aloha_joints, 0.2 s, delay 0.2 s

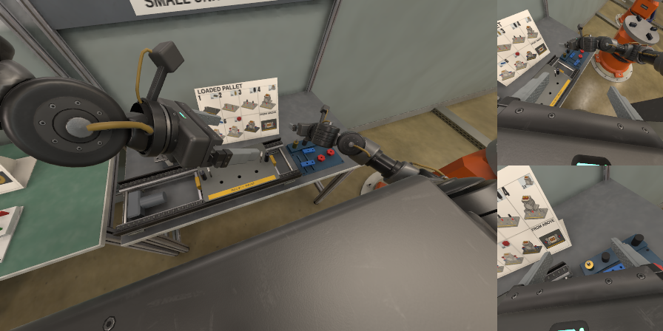R joints 7 52 -18 115 -17 -60 -102, 562 -451 193, 79 -22 -57, -31 -95 -5, 110. L joints 127 17 -92 144 -40 -19 -24, 331 -66 503, 24 -75 -61, -94 -34 5, 110. Torso joints 836. Base. Camera 116 -24 738, 51 -18 -84, -34 -94 0
[2.223, 0.299, -1.600, 2.509, -0.703, -0.326, -0.418, 1.00, 0.119, 0.913, -0.320, 2.008, -0.289, -1.049, -1.780, 1.00, 0.836, 0.000, 0.000, 0.000]

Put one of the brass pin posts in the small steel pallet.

[2.223, 0.299, -1.600, 2.510, -0.703, -0.327, -0.418, 1.00, 0.134, 0.884, -0.408, 1.978, -0.242, -1.135, -1.802, 1.00, 0.836, 0.000, 0.000, 0.000]
